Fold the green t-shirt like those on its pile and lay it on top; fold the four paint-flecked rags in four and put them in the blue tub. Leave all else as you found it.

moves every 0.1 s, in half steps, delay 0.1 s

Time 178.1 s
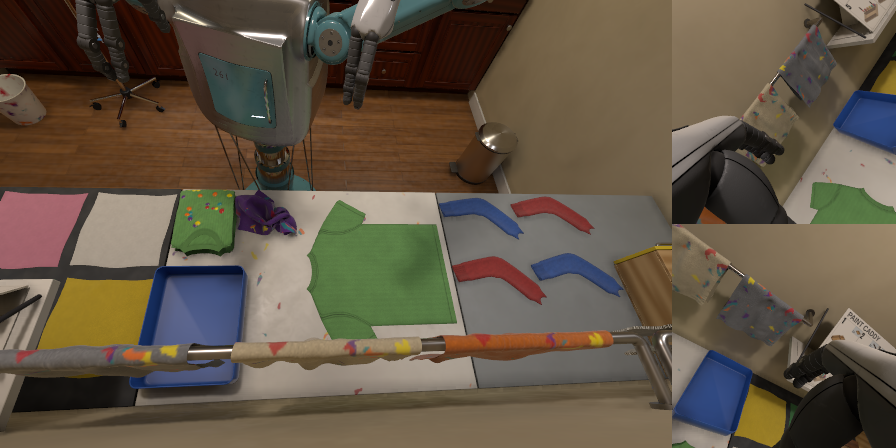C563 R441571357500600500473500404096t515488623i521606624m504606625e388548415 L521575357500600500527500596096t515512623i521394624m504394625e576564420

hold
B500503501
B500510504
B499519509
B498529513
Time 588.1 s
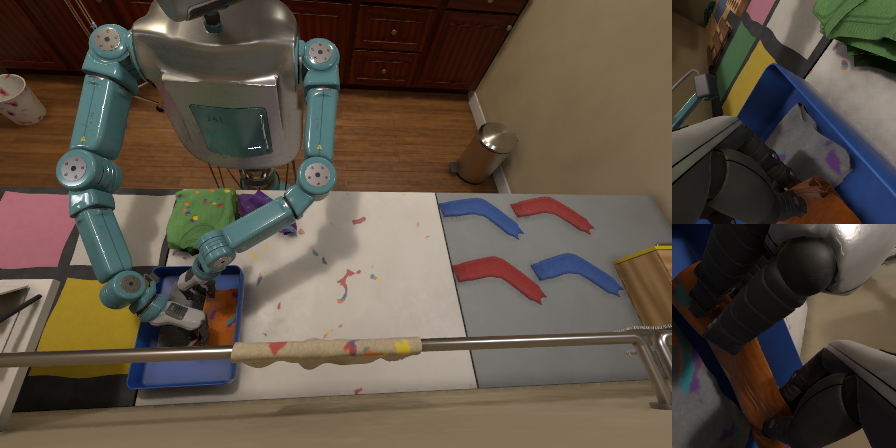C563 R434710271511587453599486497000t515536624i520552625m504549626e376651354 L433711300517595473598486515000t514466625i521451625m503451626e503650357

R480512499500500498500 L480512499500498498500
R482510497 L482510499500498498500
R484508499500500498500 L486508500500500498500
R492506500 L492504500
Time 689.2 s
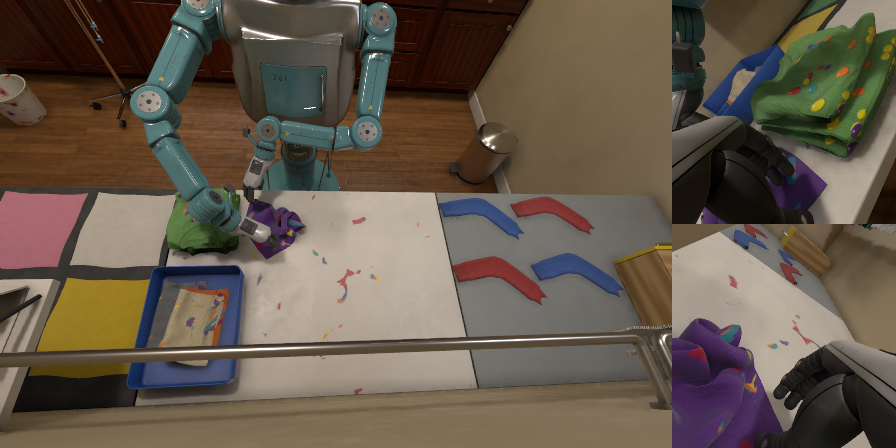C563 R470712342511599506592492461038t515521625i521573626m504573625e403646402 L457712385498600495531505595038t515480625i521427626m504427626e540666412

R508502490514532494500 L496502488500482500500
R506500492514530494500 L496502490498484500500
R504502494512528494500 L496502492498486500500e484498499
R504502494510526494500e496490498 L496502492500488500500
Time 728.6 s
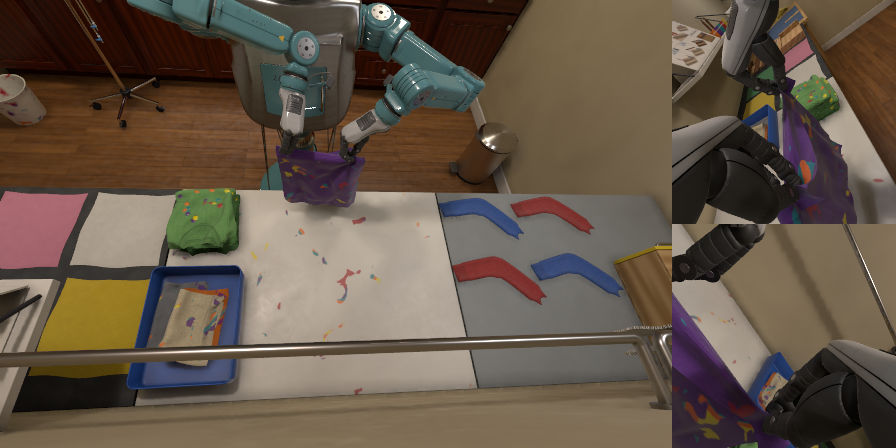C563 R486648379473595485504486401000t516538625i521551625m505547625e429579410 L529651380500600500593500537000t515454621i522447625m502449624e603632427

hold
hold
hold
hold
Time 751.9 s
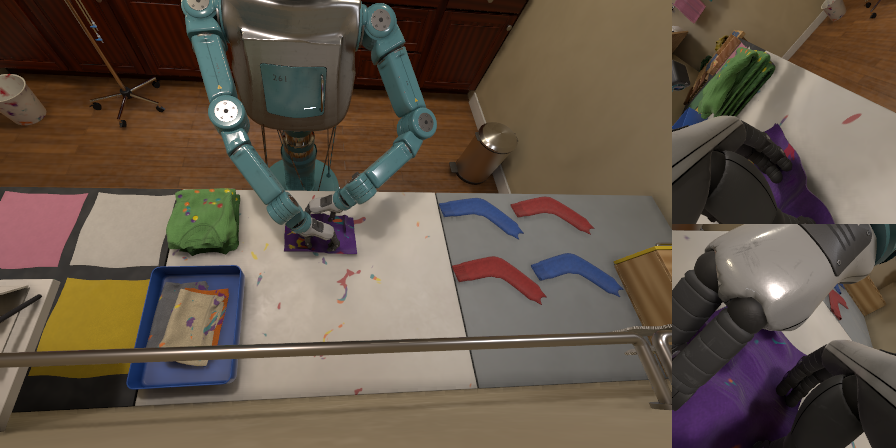C563 R512720344500599484600500497047t515515624i521578625m504575625e447650403 L511720368499600494600501502048t515486624i521421625m504425625e581664421

Rt500504500i501496500m500495500 Lt500496500i500505500m500505500
Rt500505500i501496500m500495500 Lt500495500i500505500m500505500
Ri500496500m500495500 Li500505500m500505500
Rt501505500i500496500m500495500 Lt500495500i500506500m500505500
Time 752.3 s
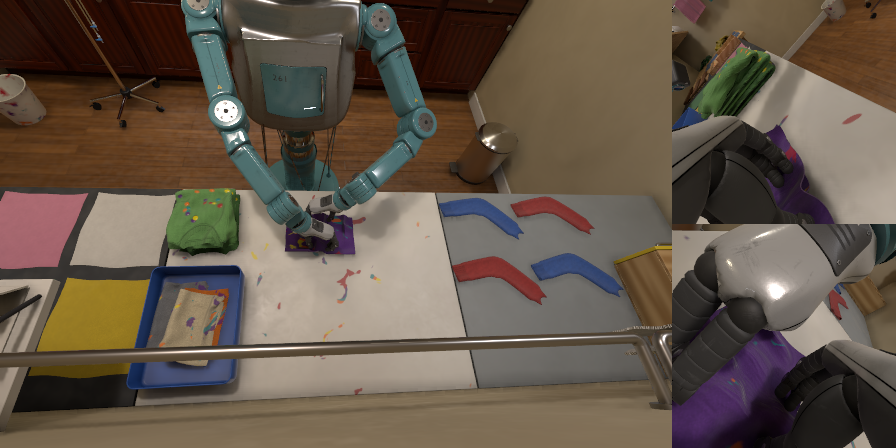C563 R512720344500599484600500497038t515519624i521575625m504569625e447650403 L511720368499600494600501502039t515482625i521425626m504431625e581664421

Rt501505500i500496500m500495500 Lt501495500i500506500m500505500
Rt500505500i500496500m500495500 Lt501495500i500506500m500506500
Rt500505500i500495500m500495500 Lt501495500i500506500m500506500
Rt500505500m500495500 Lt500495500i500506500m500506500
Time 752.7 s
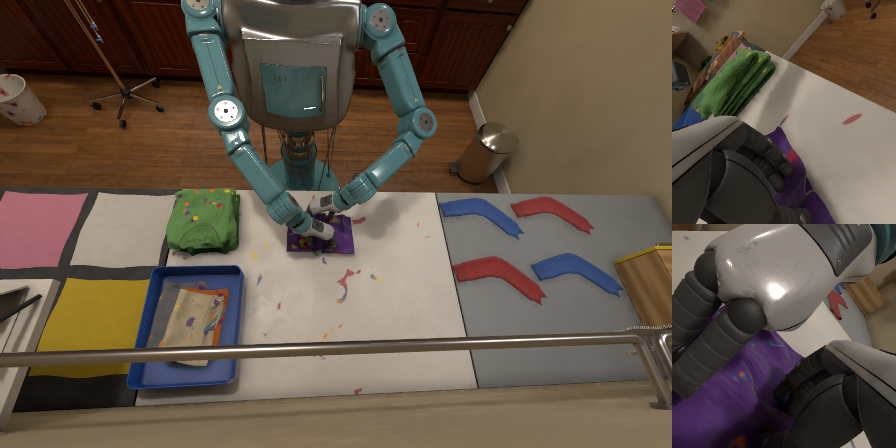C563 R512720344500599484600500497029t515523625i521571625m504563625e447650403 L511720368499600494600501502028t515477625i521430626m504437626e581664421

Rt500506500i500495500m500495500 Lt500495500i500507500m500506500
Rt500506500i500495500m500495500 Lt500494500i500507500m500506500
Rt500506500i500495500m500495500 Lt500494500i500508500m500506500
Rt500506500i500495500m500494500 Lt500494499i500508499m500506499
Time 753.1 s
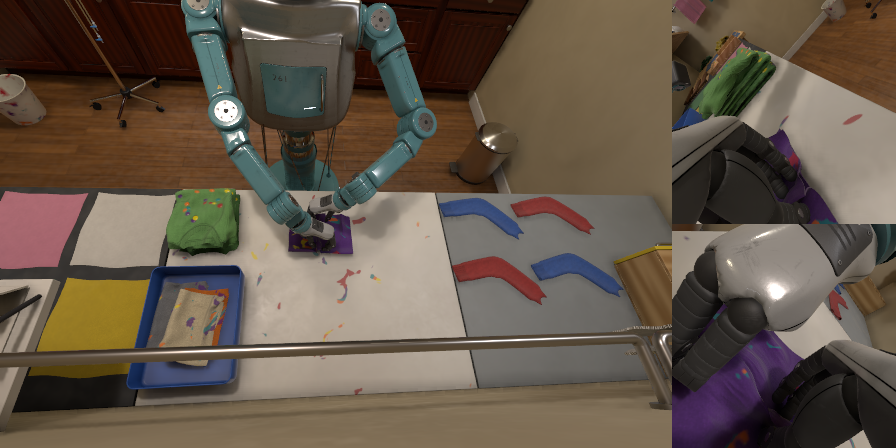C563 R512720344500599484600500497019t515528625i521567626m504557626e447650403 L510720368499600494600501502017t515472625i521435626m504445626e581664421

Rt500507500i500494500m500494500 Lt501494500i500504499m500506500
Rt500507500i500494500m500494500 Lt501494500m500506500
Rt500507499i500493499m500494499 Lt501494499
Rt500508499i500492499m500495499 Lt501492498i500506499m500504498
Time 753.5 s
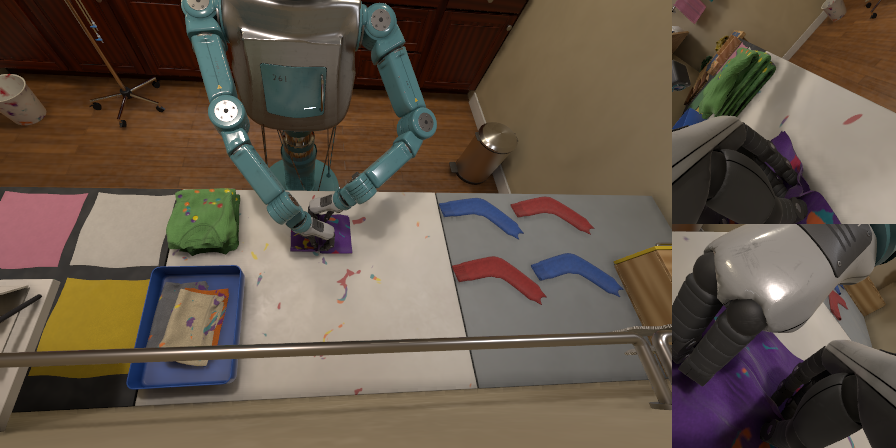C563 R512720344500599484600500497009t515533625i521563626m504551626e447650403 L511720368499600494600501502009t514468625i521439626m504450627e581664421

Rt500504499i500492499 Lt503478492i499515495m501508495
Lt504467486i499522491m501512493
Rt501510497i500494498m501496498 Lt505465483i499521490m502514492
Rt502524492i499487495m501492496
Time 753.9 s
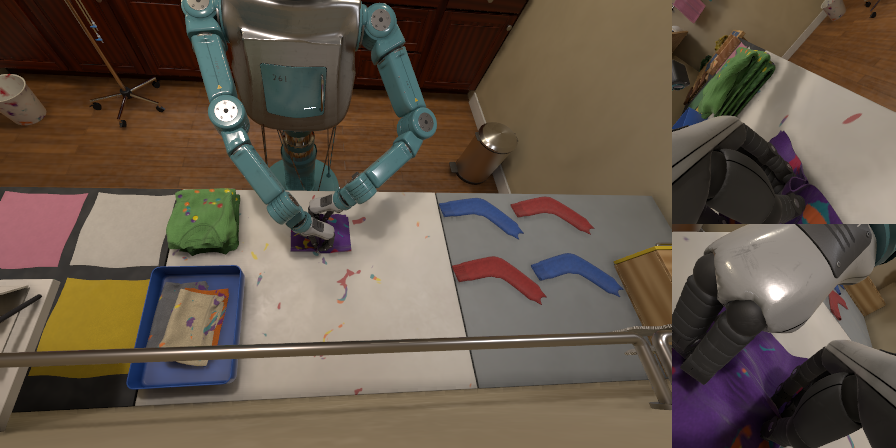C563 R512720344500599484600500497005t515534625i521558626m504549626e447650403 L511720368499600494600501502001t515464624i521447624m507449626e581664421

Rt504535484i499479490m501488493
Rt505538481i499478489m501486492 Lt505467484i499518491m502515492
hold
Lt506466484i499519491
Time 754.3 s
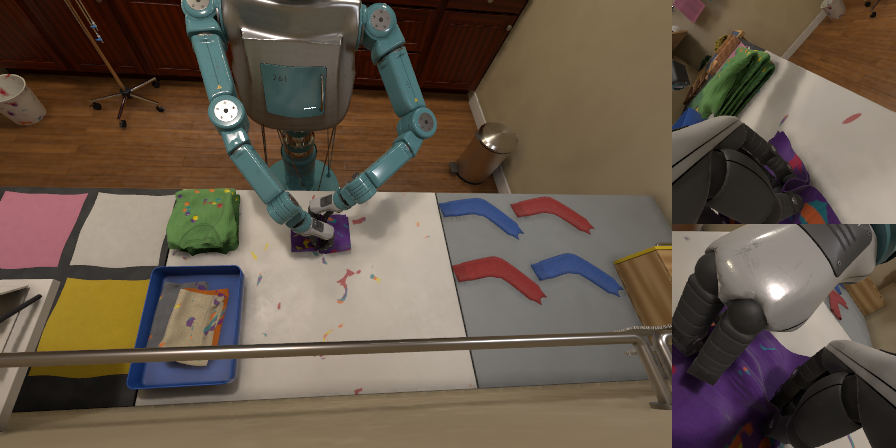C563 R512720344500599484600500497000t515537625i519554624m505550626e447650403 L511720368499600494600501502000t514463624i520447624m502450626e581664421

hold
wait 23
R498502498 L502502502
R498496498 L502498502
R498486498 L502488500
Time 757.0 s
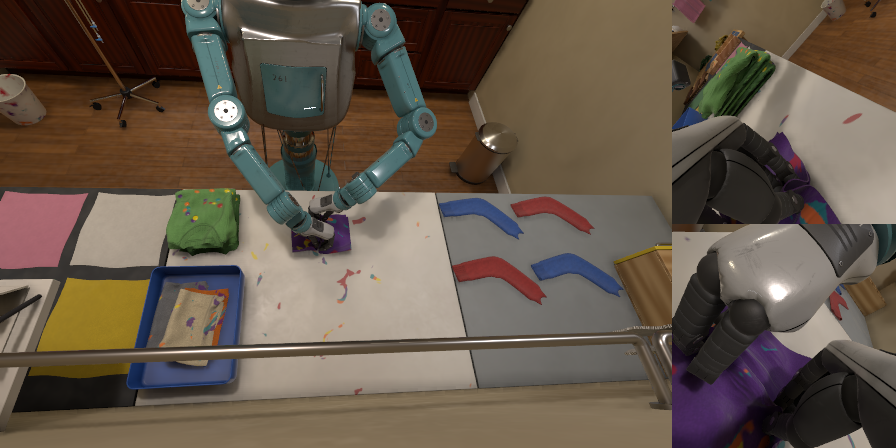C563 R512719344499599484600500497000t516538624i518554624m504550626e446650403 L511719368499600494600501502000t514463624i521447624m503450627e581663421

R500476498 L500476500t505466483m503516491
R500468500 L500466500i498520490
R500462500e478472485 L500462500
R498458500e478468485 L500458500
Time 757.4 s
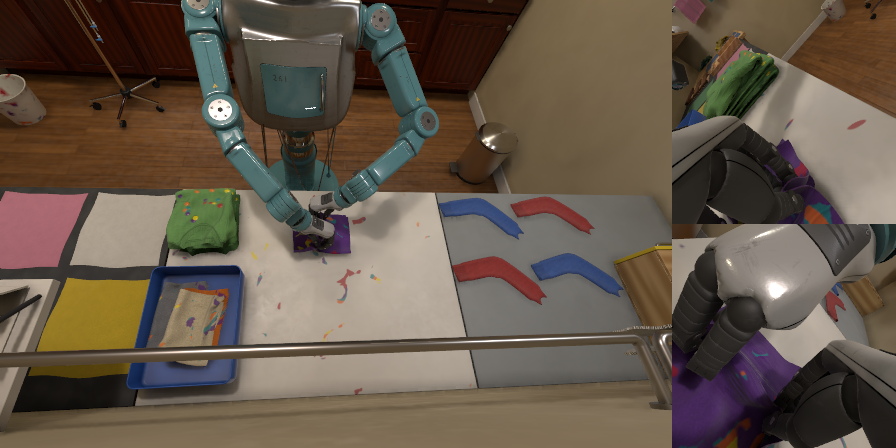C563 R512714344499599484600500497000t516538624i518554624m504549626e442646400 L511714368499600494600501502000t514463624i521447624m503450626e583661420

R498456500 L500456500
R500456502 L500454500
R500456500 L500456500
R500456500 L500458500
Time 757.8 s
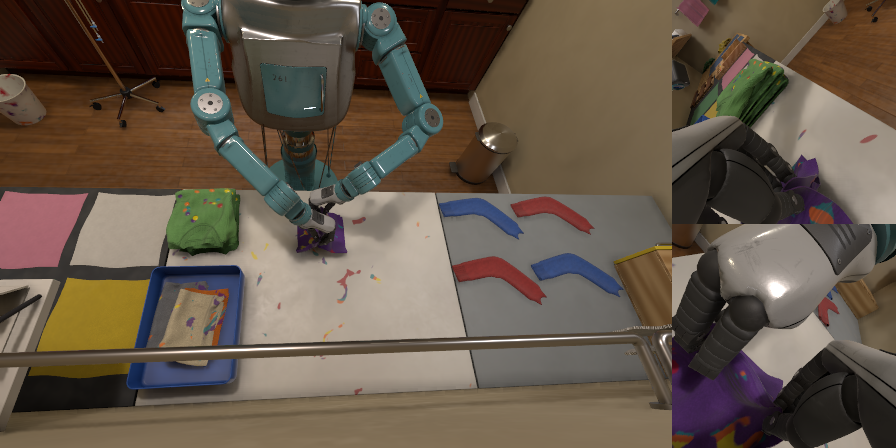C563 R511705344499599484600500497000t516538624i518554624m504549626e438640398 L511705368499600494600501502000t514463624i521447624m503450626e584657419

R500458500 L500460500
R500466500 L500464500
R500472500 L500472500e504482492
R500480500 L500480500
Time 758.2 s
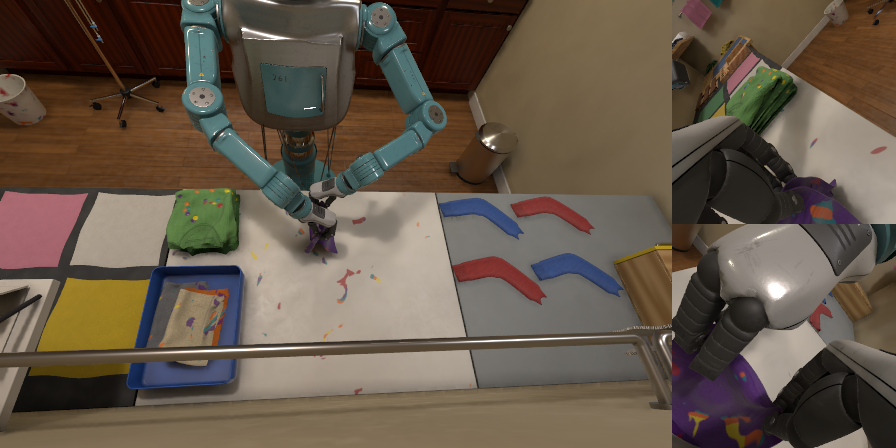C563 R511697344499599484600500497000t516538624i518554624m504549626e436636397 L511697368499600494600501502000t514463624i521447624m503450626e585654418

R500486500 L500486500
R500494500
hold
L500500500
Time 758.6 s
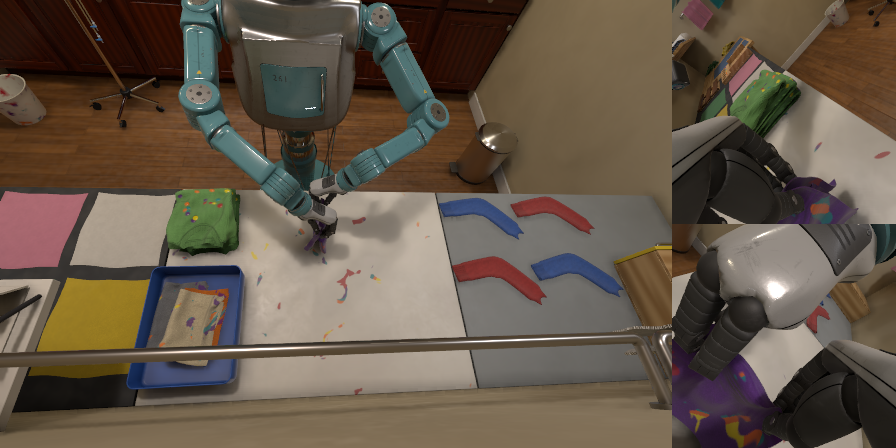C563 R511694344499599484600500497000t516538624i518554624m504549626e436635397 L511694368499600495600501502000t514463624i521447624m503450626e585653418

hold
hold
hold
hold
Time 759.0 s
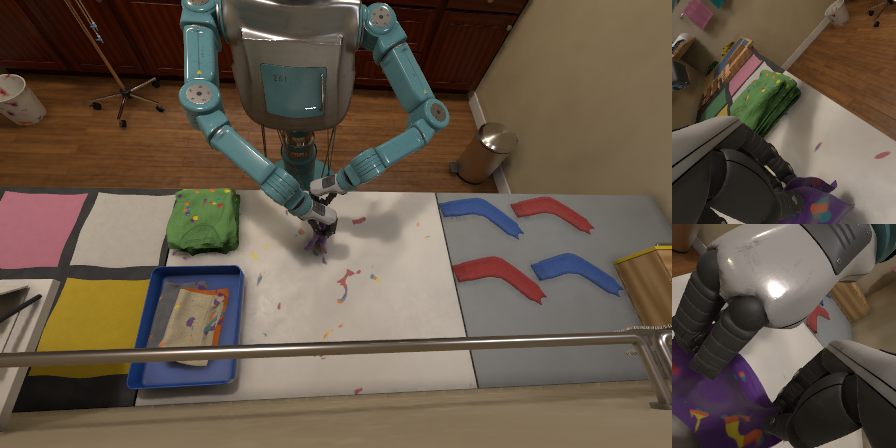C563 R511694344499599484600500497000t516538624i518554624m504549626e436635397 L511694368499600495600501502000t514463624i521447624m503450626e585653418

hold
hold
hold
hold
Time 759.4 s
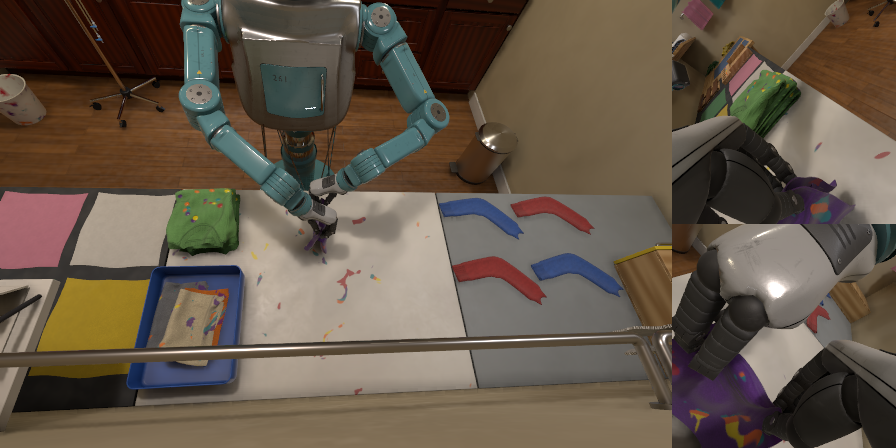C563 R511694344499599484600500497000t516538624i518554624m504549626e436635397 L511694368499600495600501502000t514463624i521447624m503450626e585653418

hold
hold
hold
R488500488496500498500 L488502488498498500500
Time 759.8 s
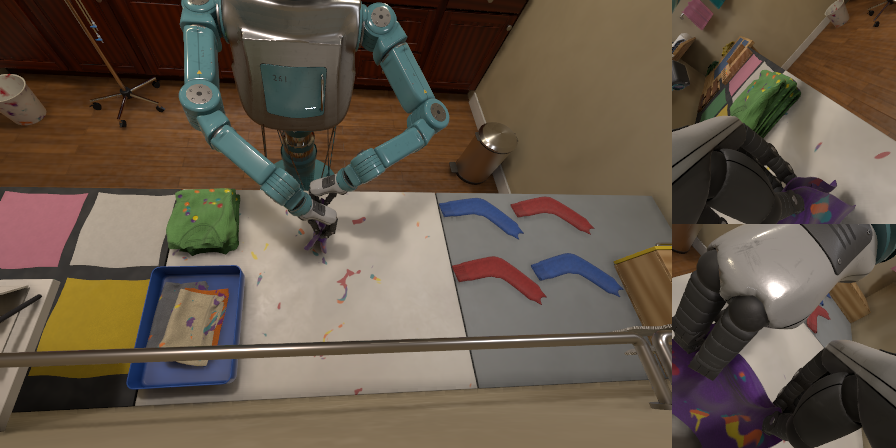C563 R511694344499599484600500497000t516538624i518554624m504549626e436635397 L511694368499600495600501502000t514463624i521447624m503450626e585653418

R477500477492500498500 L475502475496496498500
R467502469490500498500 L465502469494494496500
R463502465490500498500 L465502465492494496500
R461502463488502498500 L463502463492494498500
